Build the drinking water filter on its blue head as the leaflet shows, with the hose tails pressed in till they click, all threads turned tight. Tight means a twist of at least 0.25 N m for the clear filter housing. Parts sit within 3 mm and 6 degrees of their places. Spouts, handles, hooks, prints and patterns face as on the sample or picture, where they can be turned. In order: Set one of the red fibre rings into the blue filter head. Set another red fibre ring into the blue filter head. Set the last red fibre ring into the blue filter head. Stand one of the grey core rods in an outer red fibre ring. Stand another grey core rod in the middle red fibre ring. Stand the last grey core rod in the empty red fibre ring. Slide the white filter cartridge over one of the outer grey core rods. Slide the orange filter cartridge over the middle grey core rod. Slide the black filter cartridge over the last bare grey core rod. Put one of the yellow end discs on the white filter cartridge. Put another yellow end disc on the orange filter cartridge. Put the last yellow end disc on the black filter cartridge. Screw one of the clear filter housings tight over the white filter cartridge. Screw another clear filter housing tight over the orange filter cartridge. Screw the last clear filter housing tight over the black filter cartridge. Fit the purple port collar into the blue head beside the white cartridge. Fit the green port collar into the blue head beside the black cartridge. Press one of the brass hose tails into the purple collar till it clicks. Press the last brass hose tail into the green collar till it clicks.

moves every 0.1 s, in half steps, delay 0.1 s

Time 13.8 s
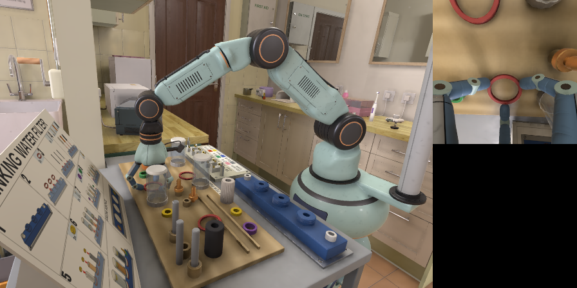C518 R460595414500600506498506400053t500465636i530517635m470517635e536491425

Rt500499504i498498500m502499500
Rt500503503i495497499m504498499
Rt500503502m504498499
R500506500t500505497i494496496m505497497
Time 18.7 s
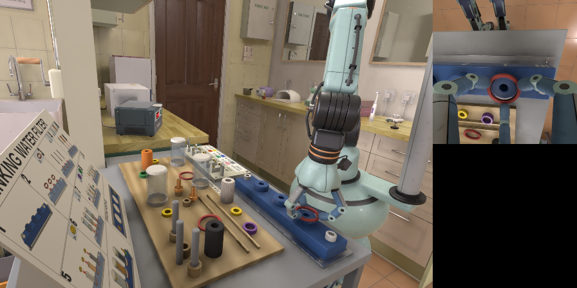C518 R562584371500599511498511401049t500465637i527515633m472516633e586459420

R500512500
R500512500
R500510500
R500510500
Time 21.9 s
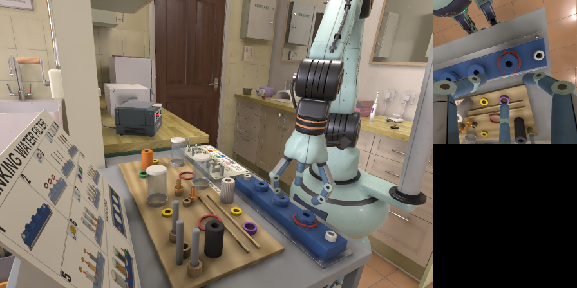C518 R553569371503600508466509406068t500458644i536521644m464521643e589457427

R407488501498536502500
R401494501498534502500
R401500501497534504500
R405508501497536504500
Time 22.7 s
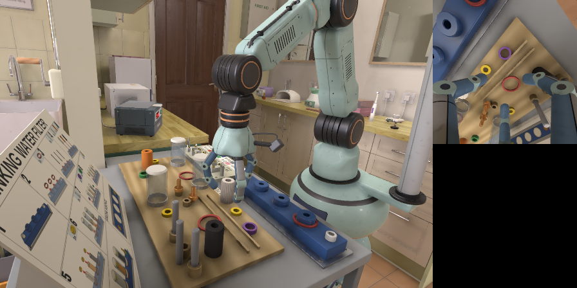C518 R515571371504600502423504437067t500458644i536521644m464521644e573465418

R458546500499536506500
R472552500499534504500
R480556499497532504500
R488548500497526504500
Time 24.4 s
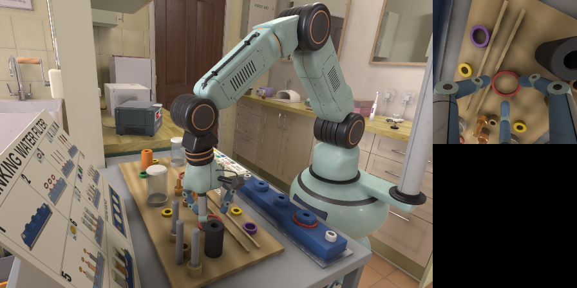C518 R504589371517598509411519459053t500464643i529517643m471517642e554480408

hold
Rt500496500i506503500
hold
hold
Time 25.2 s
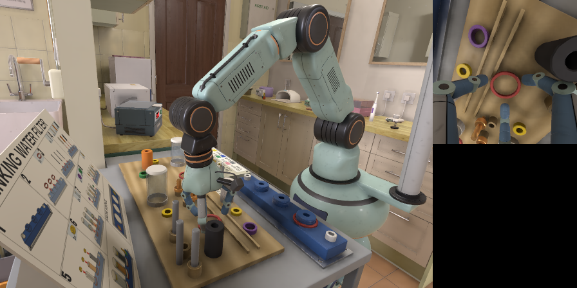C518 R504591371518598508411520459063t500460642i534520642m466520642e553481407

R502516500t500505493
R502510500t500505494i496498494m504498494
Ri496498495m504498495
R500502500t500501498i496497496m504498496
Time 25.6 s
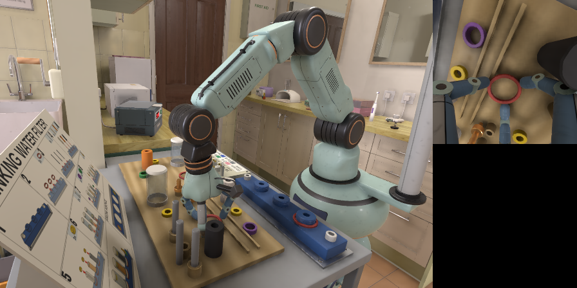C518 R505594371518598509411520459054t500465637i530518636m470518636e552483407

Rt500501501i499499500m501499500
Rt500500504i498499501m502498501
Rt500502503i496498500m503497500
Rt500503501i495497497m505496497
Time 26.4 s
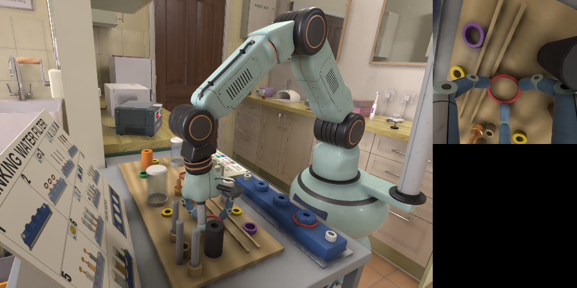C518 R505594371518598508411520459050t500465638i528516633m473515633e552483407

R500484502
R500478502498498500500
R502470500498496500500
R504448501500486502500
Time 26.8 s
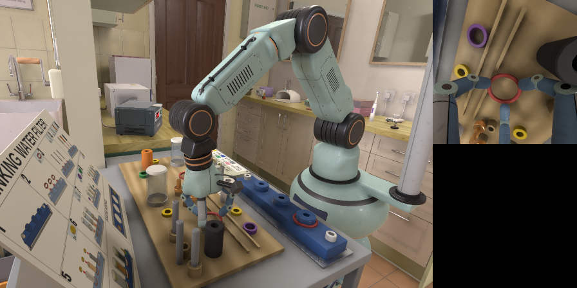C518 R505591371518598508412520458049t500466637i528516633m473515633e553481408

R510424503499476504500
R521414507497470504500
R531414510498464502500
R540426516498464502500
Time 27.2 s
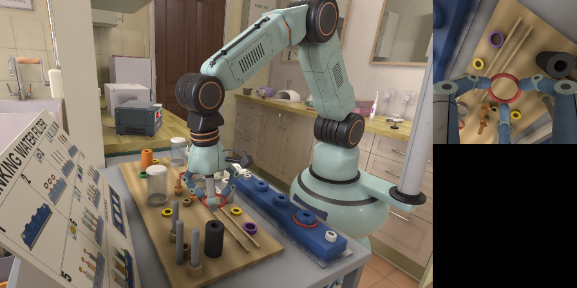C518 R507577372515598509419517444049t500466637i528516633m473515633e561474411

R552440519497464504500
R565454525497464504500
R577466529498464502500
R586484532498464502500
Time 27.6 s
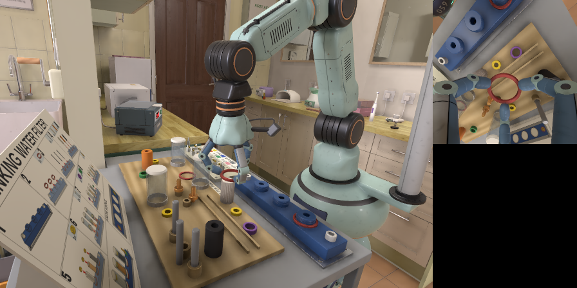C518 R516564375510599510434514426049t500466637i528516633m473515633e574464420

R594498537498464502500
R594512537496464501500t500504498i495496498m503498499
R586526534496464499500
R573542528496464499500
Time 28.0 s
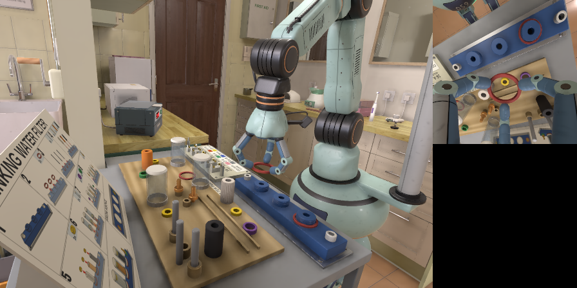C518 R538562384504599510460510409049t500466637i528516633m473515633e590456431

R558554522496466499500
R538564515496468499500
R525568509496470499500
R514556504498476500500
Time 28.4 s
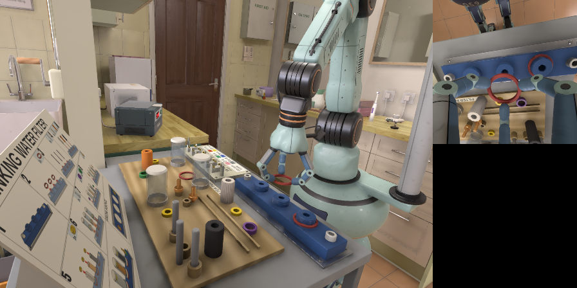C518 R551573389501600507486507401049t500466637i528516633m472515633e594455436

R506538501498486500500
R500518500498494500500
R500506502500498500500
hold
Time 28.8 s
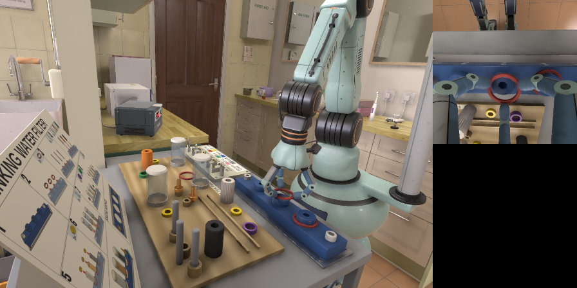C518 R552582389500600506498506400049t500466637i528516633m472515633e591456432

hold
hold
R498502502504500501500
R497508504506500501500
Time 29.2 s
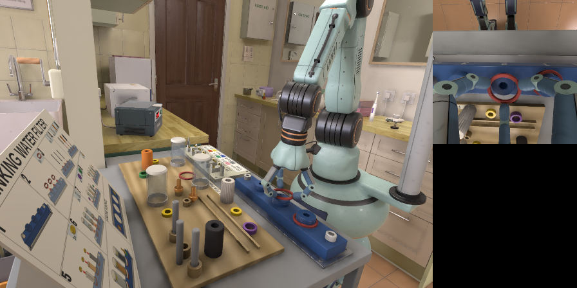C518 R552582389500600506498506400049t500466637i528516633m472515633e591456432

R500510502506500499500
R500510500
R500512500502500500500
R500512500
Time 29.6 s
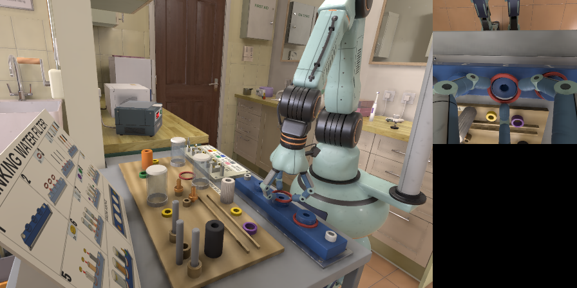C518 R552584390500600510498510401049t500466637i528516633m472515633e589457430

R500510500
R500510500
R500512500
R500512500
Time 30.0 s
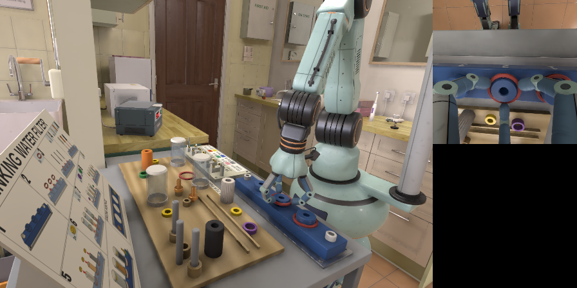C518 R552587390500599510498510401049t500466637i528516633m472515633e587457428

R500510500
R500510500
R500510500
R500500500
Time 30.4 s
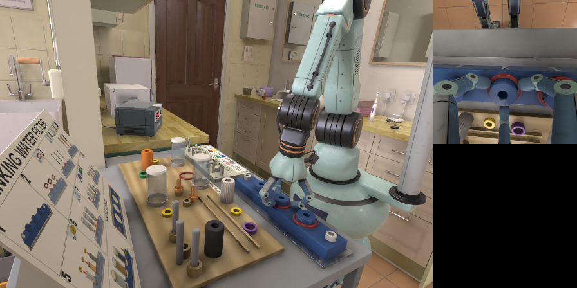C518 R552589390500599510498510401049t500466636i528516633m472515633e586458426

hold
R500500500
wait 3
R500498500i497497499m504499499
R500496500t500501500i499499500m501500500
R500492500t500499501i501500501m499500501
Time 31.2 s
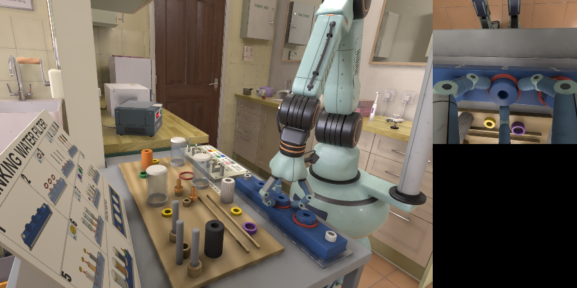C518 R552589390500599510498510401049t500466636i528515633m472515633e586458426

R500490500t500496504i502502504m497501504
Rt500494506i505503506m495502506
R500498500t500495505i505504508m494504508
Ri504503505
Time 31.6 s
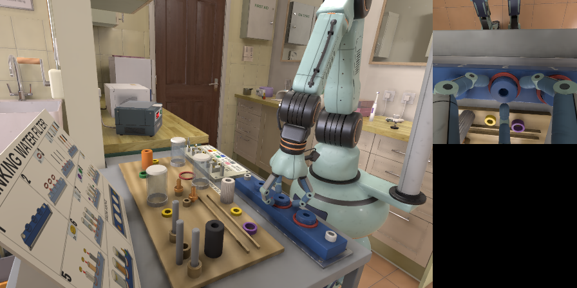C518 R552587390500599510498510401058t500461641i532518638m468517638e587458428

Rt500499500m498502503
hold
R500496500t500500499
R500478500
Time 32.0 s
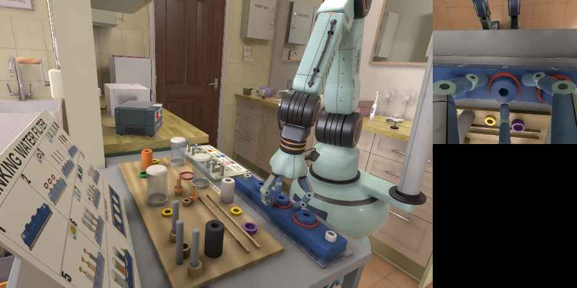C518 R552587390500599510498510401064t500460642i535520642m465520642e587458428

R500454500t500496504i504503505m496503505
R495426503498496500500t500495505
R489406509498492500500i503502504
R473400519498490500500
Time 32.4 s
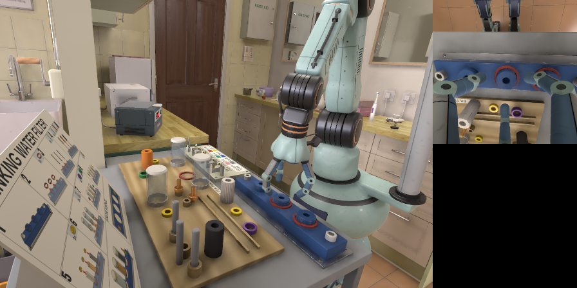C518 R551574390500600509500509400073t500456646i539522646m461523646e593455434

R458408529498490500500
R440422540498490500500
R429438549498488500500
R420456554500490500500
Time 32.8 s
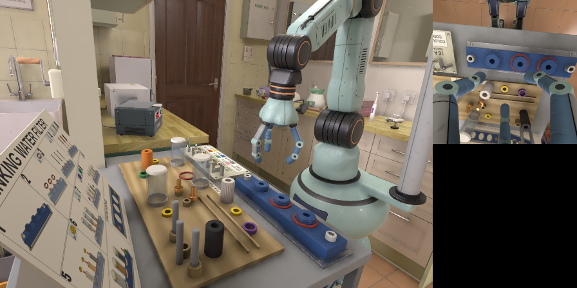C518 R541555397499600507508507401074t500455647i539523647m461523647e602454442

R416470557500492500500
R409482558500492500500
R407492560500492500500
R407498562500492502500
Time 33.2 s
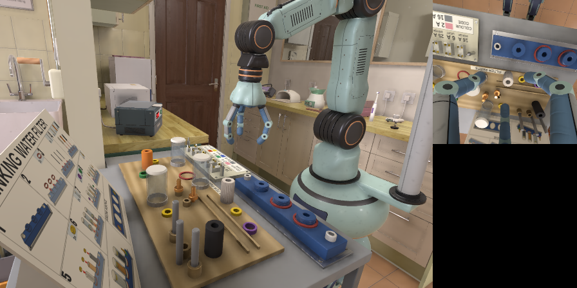C518 R522549410500600505515505401074t500455647i539523647m461523647e599454438

R407500562500492502500
R409502562500492502500
R409506562500492502500
R409516560500490500500
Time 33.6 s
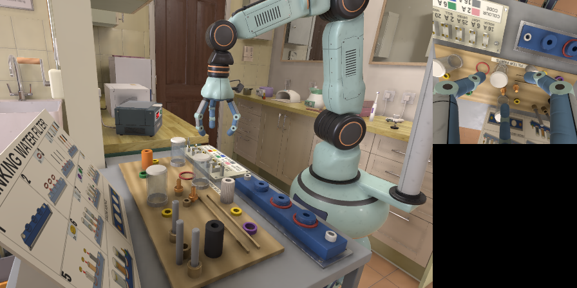C518 R502549424499600504521504402074t500455647i539523647m461523647e586457434

R416532555498490500500
R429560545498490502500
R447586535500490502500
R469602522500490502500
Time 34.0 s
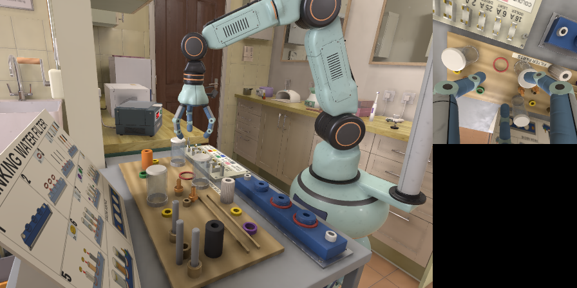C518 R486558435500600502528502404074t500455647i539523647m461523647e570462435

R485608510498492502500
R494600503498494500500
R498584502500494500500
R500560500500496502500
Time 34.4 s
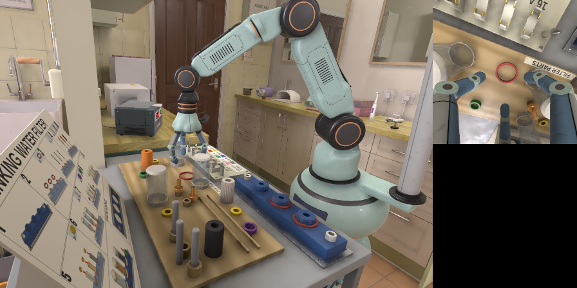C518 R482580437500600501534501406074t500455647i539523647m461523647e558469436

R502540498500498502500
R500520500
R500506500
hold
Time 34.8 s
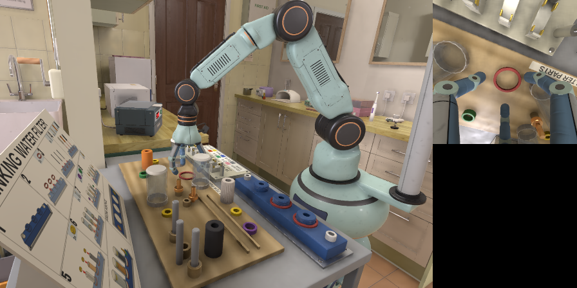C518 R482587437499600501535501406074t500455647i539523647m461523647e553472435

hold
R500510498
R499520496
R498522498
R500518500t500502499i499499500m501499500
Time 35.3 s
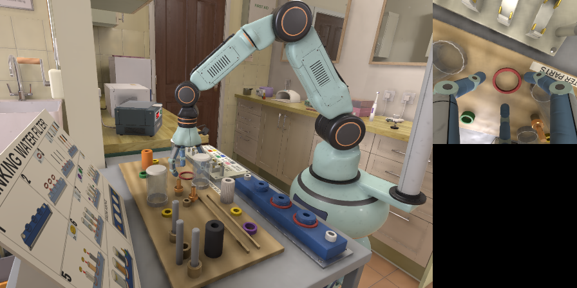C518 R483589436499600501535501406074t500455647i539523647m461523647e552473435

R500512500502500500500t500504499i495497499m505497499
R500504500504500501500t500504496i496498495m504497495
R500502500506500503500t500502499i497498499m503498499
R500504500506500503500t500505499i494497499m506497499
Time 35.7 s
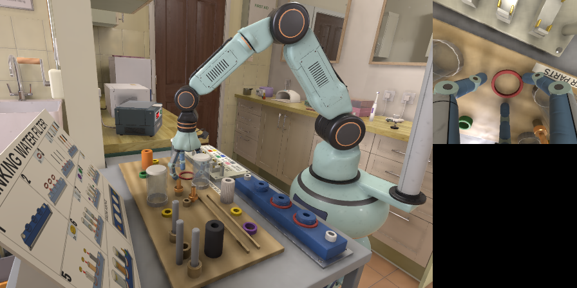C518 R482592436499600503535503407066t500458645i535520645m465520645e551474435

Rt500501500i499500500m501500500
Rt500503499i496497498m504498498
Rt500503499i496498498m504498498
Ri496497498
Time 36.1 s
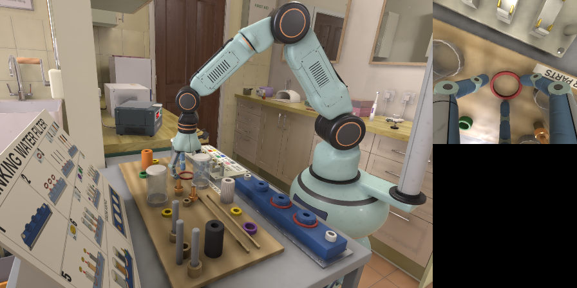C518 R482593436498600505535505407059t500461644i532519644m468519644e551474434

Rt500502499m503498499
Rt500497500i503502500m497502500
Rt500500499i500500499m500500499
R500506500t500501499i499499499m501499499
R500510500t500503499
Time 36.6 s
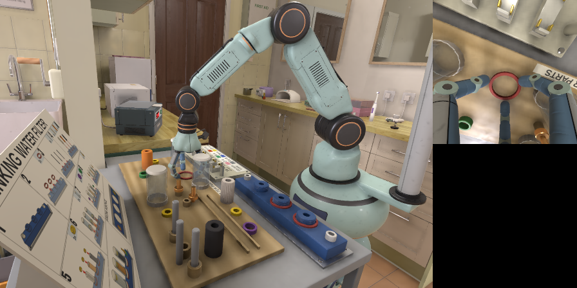C518 R482593436498600505535505407055t500463643i530517642m470517643e551474434

R500512500t500497499i505503500m495503500
R500500500i507504501m493504501
Ri507505501m492505501
R500500500
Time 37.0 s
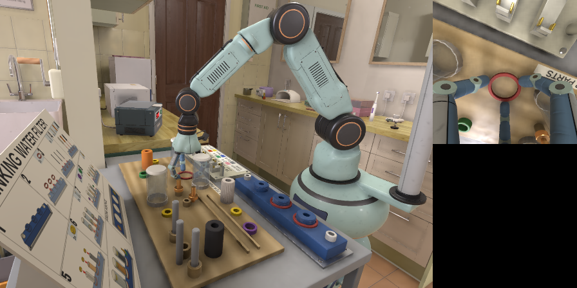C518 R482594436498600505535505407058t500462642i532518641m469518641e551474434

Rt500499500i501501500
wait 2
R500504500
R500508500t500502498i495497494m504498494
R500514500t500506494m505497494
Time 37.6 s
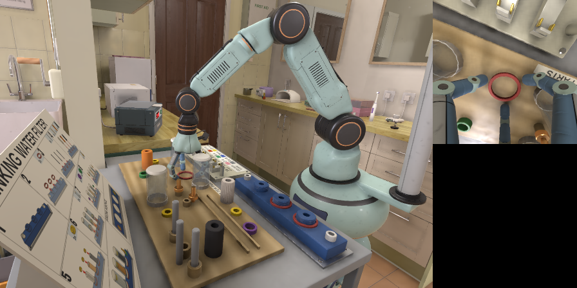C518 R482593436498600505535505407065t500460642i535520642m465520642e551474434

R500516500t500505494i495497494m506497494
R500510500i495498495m506496495
R500508500t500501498i495497497m506496497
Rt500501500i499500500m502499500
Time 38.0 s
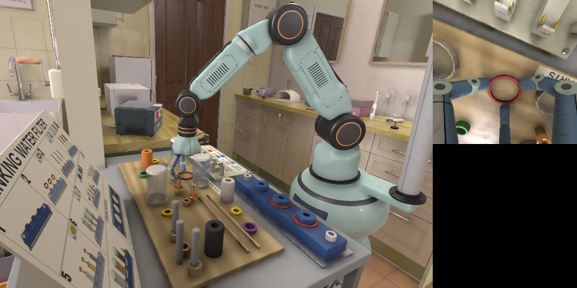C518 R483596436498600505535505407053t500465636i530517634m470517634e550475434

Rt500500504i497498500m504498500
Rt500502503i495497499m505497499
hold
Rt500504499i494497497m506497497
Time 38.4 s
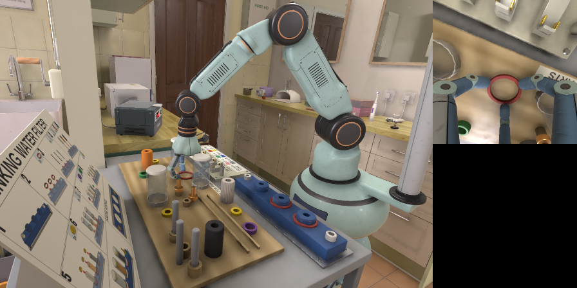C518 R482595436497600505535506407051t500465638i528516634m472516634e550475434

hold
R502506500t500505498
R502498500
R500490500
R500484500t500505498i496497498m505496498
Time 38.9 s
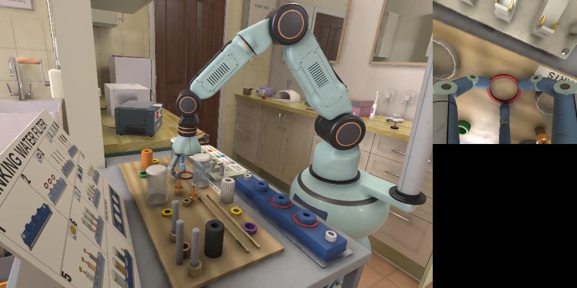C518 R483595436498600505535506407049t500466637i528515633m472516633e550475434

R500478500
R500466500500502500500
R500450500500504500500
R504426499500506500500
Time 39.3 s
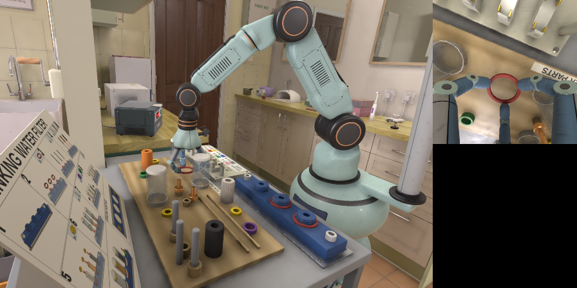C518 R483589436498600505534506406049t500466637i528515633m472516633e553473434

R511408495500508500500
R524400489500510498500
R539408481500512498500
R561430470500514500500
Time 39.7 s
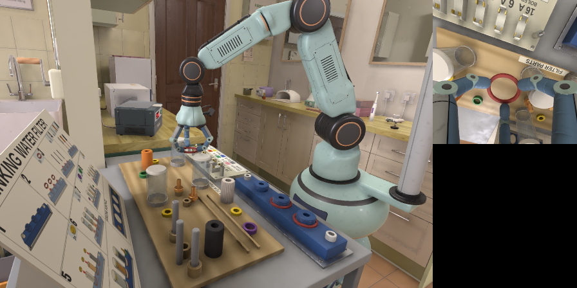C518 R486569435498600505528506404049t500466637i528515633m472516633e563466434

R578454462500514500500
R591478458500512498500
R595498454500510498500
R597508453500508498500i497497499m503496498
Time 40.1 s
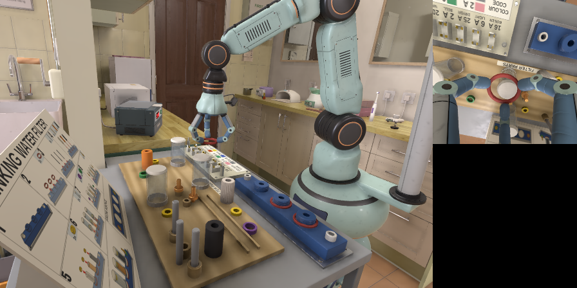C518 R504560426498600506519506402049t500466637i528515633m472516633e580459434

R595512454500508498500
R595520454500510498500
R593528456498510498500
R589540458498512498500
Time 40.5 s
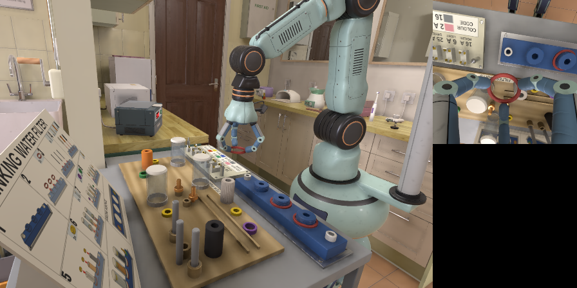C518 R525563416499600506512506401049t500466637i528515633m472514633e595455436

R578552462500514500500
R558562472500514498500
R541564481498512498500
R519552491498508500500i495497498m504498499
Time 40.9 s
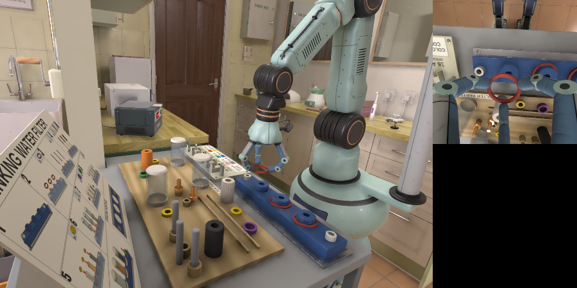C518 R539573409499600507503507400049t500466637i528515633m472514633e598454438

R507536495498506500500
R502520498
hold
R500500500500500500500
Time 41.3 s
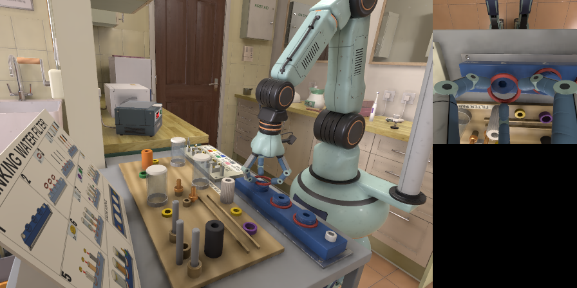C518 R542582408500600506498506400049t500466637i528515633m472514633e593455435

hold
R500500500
hold
R500502502
R499504504502500500500
R499506504504500501500i496496498m505499499
R499508504504500499500
